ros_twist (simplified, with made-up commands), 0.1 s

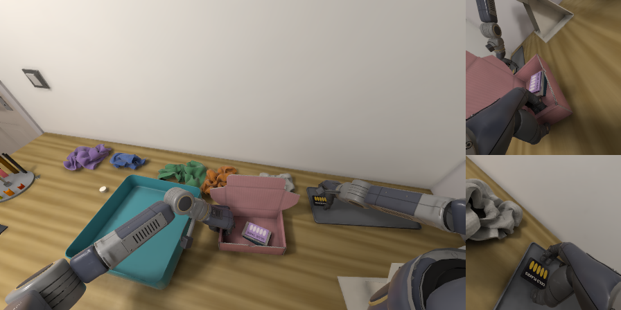R 485 -467 18, 0 0 -100, 96 -28 0, 57, tips 15 11 124, 24 83 125, 6 83 125, -10 40 66, -22 39 60. L 422 -36 32, 10 -2 -100, 17 99 -1, 5, tips 12 -34 123, 24 -53 125, 6 -55 126, -10 -43 56, -22 -42 51. Base. Head -10 43. Camera 115 -17 699, 71 -13 -69, -18 -98 0

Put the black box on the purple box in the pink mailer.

right_twist: {linear: {x: 0.000, y: 0.000, z: 0.000}, angular: {x: 0.00, y: 0.00, z: 0.00}}
right_gripper: {position: 0.055}
right_thumb: {thumb_x: -0.001, thumb_y: 0.031, thumb_z: 0.000}
right_index: {index_x: 0.000, index_y: -0.026, index_z: 0.000}
right_middle: {middle_x: -0.001, middle_y: -0.027, middle_z: -0.001}
right_ring: {ring_x: 0.000, ring_y: 0.000, ring_z: 0.000}
right_little: {little_x: 0.000, little_y: 0.000, little_z: 0.000}
left_twist: {linear: {x: 0.000, y: 0.000, z: 0.000}, angular: {x: 0.00, y: 0.00, z: 0.00}}
left_gripper: {position: 0.000}
left_thumb: {thumb_x: 0.000, thumb_y: 0.000, thumb_z: 0.000}
left_index: {index_x: 0.000, index_y: 0.000, index_z: 0.000}
left_middle: {middle_x: 0.000, middle_y: 0.000, middle_z: 0.000}
left_ring: {ring_x: 0.000, ring_y: 0.000, ring_z: 0.000}
left_little: {little_x: 0.000, little_y: 0.000, little_z: 0.000}
cmd_vel: {linear: {x: 0.000, y: 0.000}, angular: {z: 0.00}}
head: {pan: 0.00, tilt: 0.00}
